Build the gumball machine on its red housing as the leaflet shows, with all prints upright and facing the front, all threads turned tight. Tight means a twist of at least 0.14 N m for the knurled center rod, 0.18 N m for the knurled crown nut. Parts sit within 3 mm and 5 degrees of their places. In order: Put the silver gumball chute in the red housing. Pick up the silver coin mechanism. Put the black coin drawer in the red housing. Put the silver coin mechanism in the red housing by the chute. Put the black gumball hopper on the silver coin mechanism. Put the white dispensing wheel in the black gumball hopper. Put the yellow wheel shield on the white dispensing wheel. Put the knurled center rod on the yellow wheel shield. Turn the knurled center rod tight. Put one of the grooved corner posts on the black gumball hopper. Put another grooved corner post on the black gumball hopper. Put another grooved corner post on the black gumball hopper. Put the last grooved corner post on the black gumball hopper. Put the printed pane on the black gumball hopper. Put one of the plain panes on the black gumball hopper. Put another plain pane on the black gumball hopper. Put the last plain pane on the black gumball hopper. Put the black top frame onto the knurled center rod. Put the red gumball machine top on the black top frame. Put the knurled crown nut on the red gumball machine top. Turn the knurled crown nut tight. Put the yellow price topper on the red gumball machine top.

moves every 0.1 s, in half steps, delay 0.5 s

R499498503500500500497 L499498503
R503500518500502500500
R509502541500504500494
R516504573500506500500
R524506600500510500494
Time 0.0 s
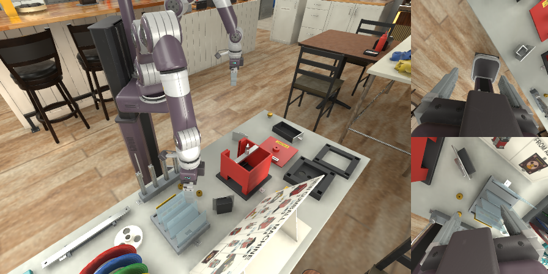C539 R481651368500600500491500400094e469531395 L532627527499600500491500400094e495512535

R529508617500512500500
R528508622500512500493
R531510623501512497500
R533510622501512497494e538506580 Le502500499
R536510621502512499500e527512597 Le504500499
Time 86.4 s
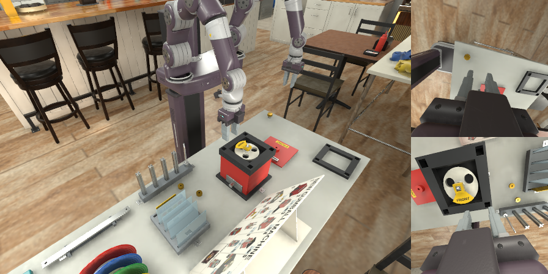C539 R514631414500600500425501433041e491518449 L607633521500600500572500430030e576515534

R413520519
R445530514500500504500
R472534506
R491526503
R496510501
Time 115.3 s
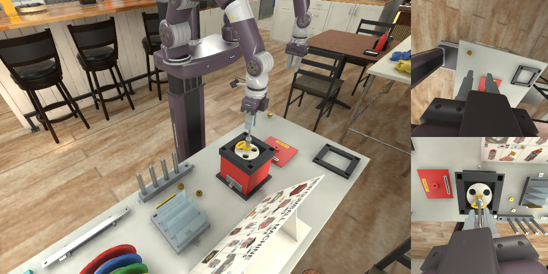C539 R535617410500600500460500408019e504508445 L607612521500600500572500430030e576493534

R498498501500382500500
R498498501500380500500
R498498501499380498500
R498498501501380497500
R499498503500382500500
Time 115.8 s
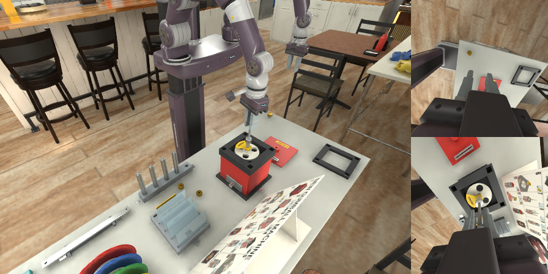C539 R535617410499600500562500421019e504508445 L607612521500600500572500430030e576493534

R499500503500408500481
R498500501500454500500
R498498501
hold
R498498501500526500500
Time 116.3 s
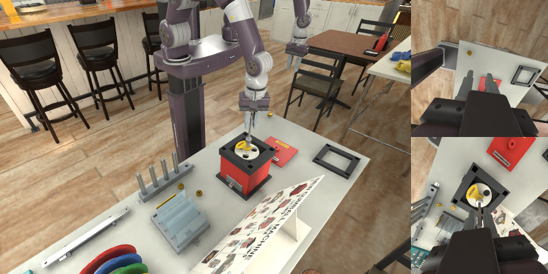C539 R535617409500600500600500507019e504508445 L607612521500600500572500430030e576493534

R498498501500570500500
R498498501500606500500
R497498499500618500500
R497498499500618500500
R498498501498618501500
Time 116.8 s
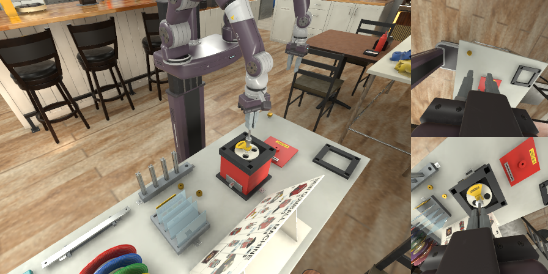C539 R535617410500600500593500536008e504508445 L607612521500600500572500430030e576493534

R498498501498618501500
R496498501500620500500
R496498501500620500500
R496498501501618502500
R496498501501618502500
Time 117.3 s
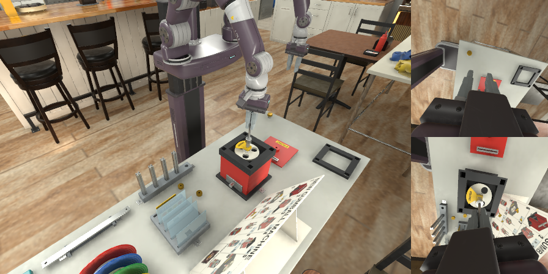C539 R535617410500600500577500436008e504508445 L607612521500600500572500430030e576493534

R496498501500618500500
R496498501501618502500
R497498503501620502500
R497498503500620500500
R497498503500618500500
